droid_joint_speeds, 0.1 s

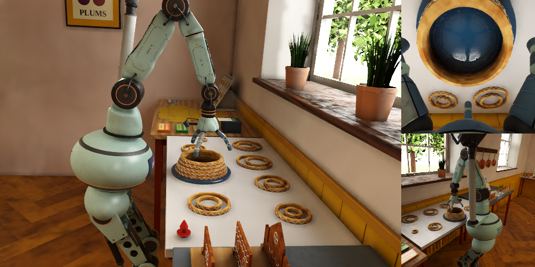R joints 2 16 139 1 19 -63, 305 -9 901, 0 0 -100, 50 87 0, 142, tips 0 -102 133, 89 51 134, -88 51 134. Torso joints 289. Base. Camera 134 -1335 1359, 10 96 -28, 99 -9 5

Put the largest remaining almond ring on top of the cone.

[-0.23, 0.28, -0.63, -0.07, 0.35, 0.30, 0.00, 0.000, 0.000, 0.000, 0.000, 0.000, 0.000, 0.000, 0.000, 0.000, 0.000, 0.000, 0.000, 0.00]
